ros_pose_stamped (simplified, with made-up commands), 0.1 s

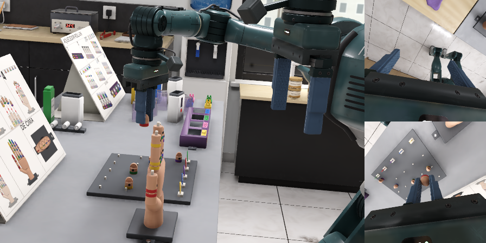R 511 -164 185, -1 0 -100, 67 75 -1, 19. L 379 340 332, 0 0 -100, 0 -100 0, 110. Base. Camera 684 1033 512, -20 -94 -27, -98 19 7
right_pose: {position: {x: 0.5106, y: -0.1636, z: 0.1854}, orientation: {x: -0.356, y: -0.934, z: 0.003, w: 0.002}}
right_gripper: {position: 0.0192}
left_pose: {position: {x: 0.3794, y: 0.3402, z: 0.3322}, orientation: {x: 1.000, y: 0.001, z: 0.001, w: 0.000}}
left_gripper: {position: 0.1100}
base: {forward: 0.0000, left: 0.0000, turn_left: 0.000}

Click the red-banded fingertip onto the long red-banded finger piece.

right_pose: {position: {x: 0.5142, y: -0.1186, z: 0.2144}, orientation: {x: -0.532, y: -0.847, z: 0.002, w: 0.003}}
right_gripper: {position: 0.0002}
left_pose: {position: {x: 0.3793, y: 0.3401, z: 0.3319}, orientation: {x: 1.000, y: 0.001, z: 0.001, w: 0.000}}
